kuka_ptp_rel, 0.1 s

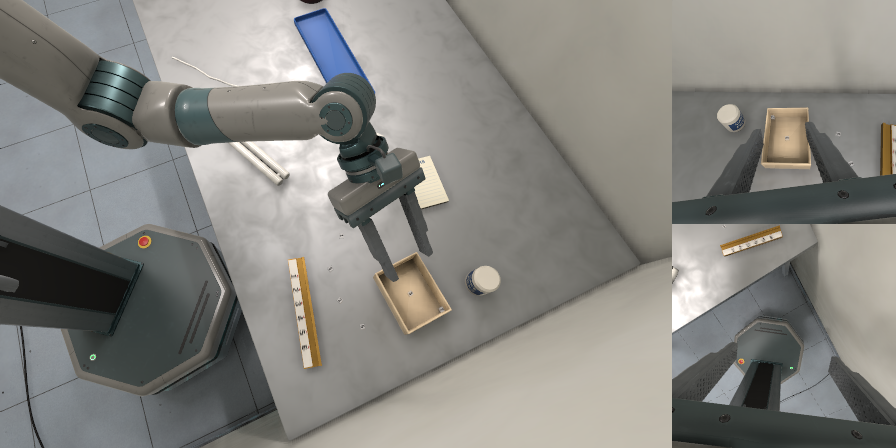R joints 136 2 -140 142 94 -28 115, 354 -74 359, 0 0 -100, 0 -100 0, 128. L joints 24 2 5 83 32 -74 135, 748 174 130, 54 -46 -70, -65 -76 0, 60. Torso joints 930. Camera 665 14 684, -7 32 -94, 97 24 1

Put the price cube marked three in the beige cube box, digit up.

END
